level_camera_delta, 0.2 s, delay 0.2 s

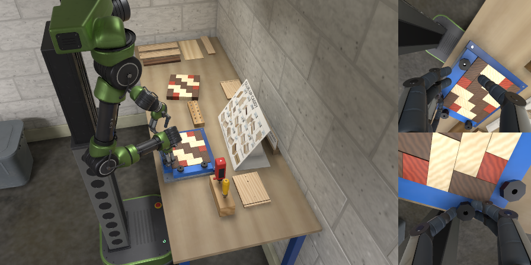R -162 1277 1123, 0 100 -1, 59 -1 -80, 25, tips 0 -21 144, 12 20 146, -12 22 146. L -198 1200 1276, -1 100 0, 72 1 69, 48, tips 0 33 146, 12 -32 146, -12 -31 146. Base. Camera 1345, 0 69 72, 100 0 0

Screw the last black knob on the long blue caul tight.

R501499497500588499485t500523490i500484494m500481494 L500500500500500500499t500500500i500499500m500500499 B500500500
